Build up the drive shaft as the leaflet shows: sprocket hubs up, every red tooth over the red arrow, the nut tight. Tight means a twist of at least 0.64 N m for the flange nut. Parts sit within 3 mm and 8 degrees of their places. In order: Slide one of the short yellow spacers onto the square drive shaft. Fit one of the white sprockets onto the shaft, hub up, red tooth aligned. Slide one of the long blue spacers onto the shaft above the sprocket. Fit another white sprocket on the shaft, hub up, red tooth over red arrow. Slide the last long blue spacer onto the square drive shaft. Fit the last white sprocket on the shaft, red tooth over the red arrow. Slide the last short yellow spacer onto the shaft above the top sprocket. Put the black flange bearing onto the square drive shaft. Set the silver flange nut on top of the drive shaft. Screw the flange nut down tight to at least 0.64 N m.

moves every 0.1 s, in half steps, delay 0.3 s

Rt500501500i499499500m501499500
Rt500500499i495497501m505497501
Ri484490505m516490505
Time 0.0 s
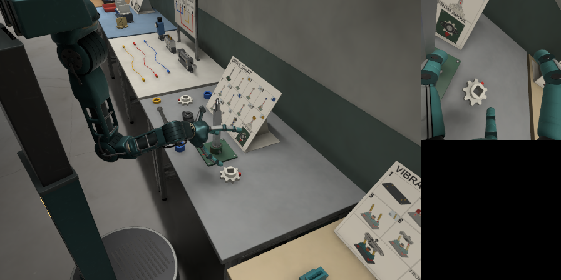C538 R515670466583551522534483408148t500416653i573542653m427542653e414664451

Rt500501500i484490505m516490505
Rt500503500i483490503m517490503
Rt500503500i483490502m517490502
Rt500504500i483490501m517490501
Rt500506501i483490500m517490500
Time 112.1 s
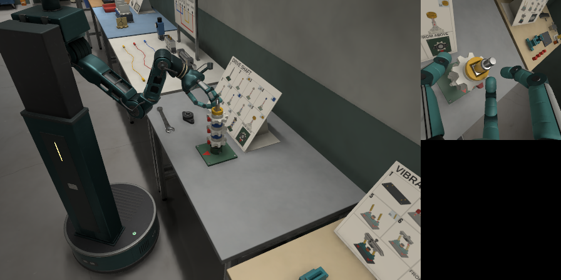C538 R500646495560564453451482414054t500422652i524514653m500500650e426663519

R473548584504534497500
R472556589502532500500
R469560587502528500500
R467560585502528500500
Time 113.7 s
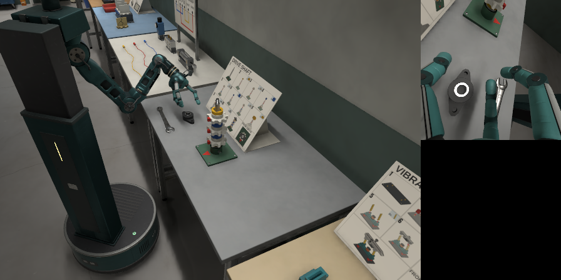C538 R469682555522562424406491466059t500422652i524514653m493504652e397688567

hold
hold
R500508500
R500520502
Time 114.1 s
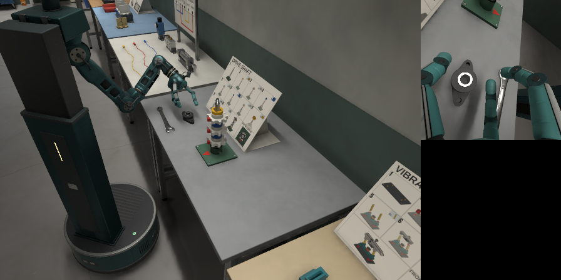C538 R466686560518562423405492471059t500422652i524514653m493504652e395688568

R498538502
R498548502
R500550502
R500546500
R500536500
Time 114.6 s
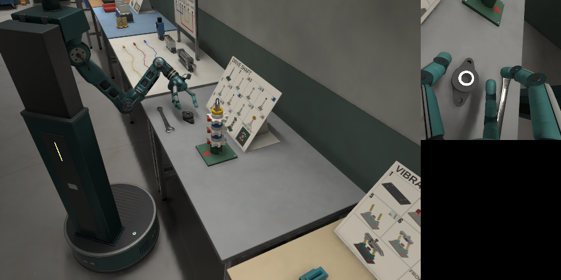C538 R466690560518562423405492471059t500422652i524514653m493504652e394689567

R500524500
hold
hold
R500500500
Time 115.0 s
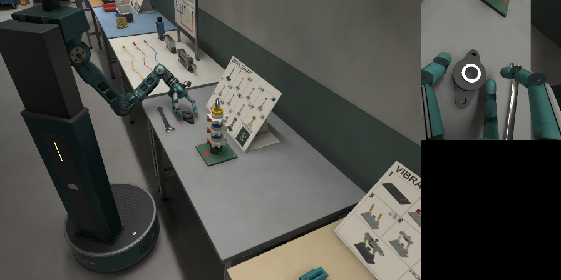C538 R466699560518562423405491471059t500422652i524514653m493504652e390691565

hold
Rt500512501
Rt500514501
Rt500514500
Rt500510499
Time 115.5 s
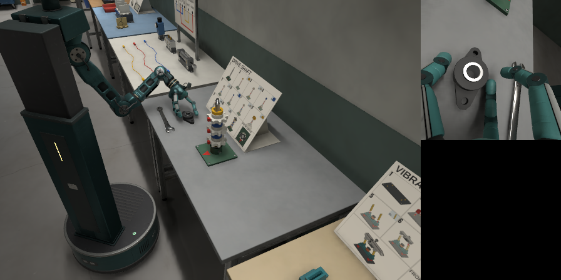C538 R466701560518562423405492471059t500422652i524514653m493504652e390692565

Rt500513498
Rt500516497
Rt500517498
Rt500516499m504497499
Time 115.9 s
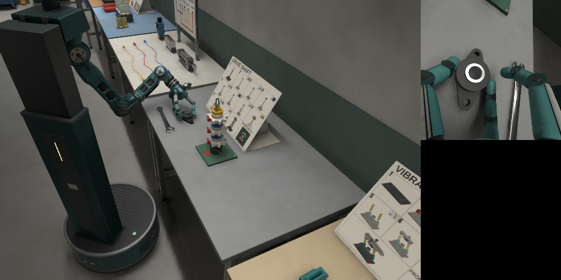C538 R466701560518562423405492471050t500436653i524514653m493504652e390692565

Rt500515501m508495497
Rt500514503m511494495
hold
hold
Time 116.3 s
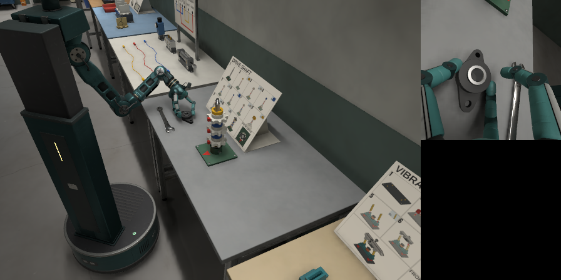C538 R466700560518562423405492471050t500441651i524514653m489506654e390692565

R500490498
R500476498
R502452500
R502432498
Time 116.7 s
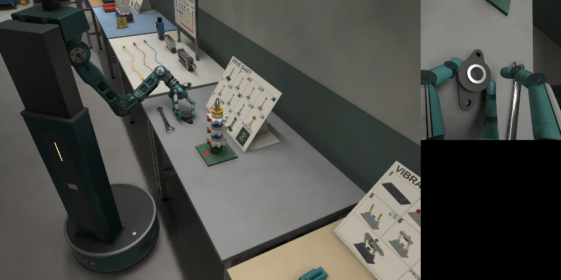C538 R466701560518562423405492471049t500440654i524514653m491505654e390692565

R510416488500502498500
R522408474500506500500
R531408460500506500500
R538410450500506500500
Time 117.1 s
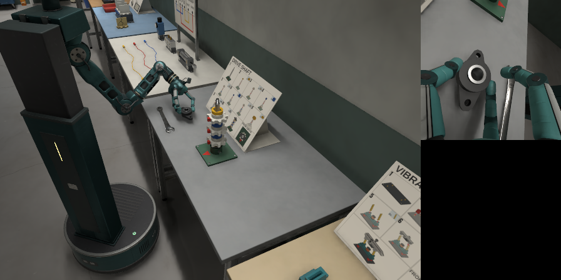C538 R466694560518562423405492470049t500440654i524514653m490506655e393690567

R538412442
R539414438498504498500
R537416438498504498500
R537416438500504500500
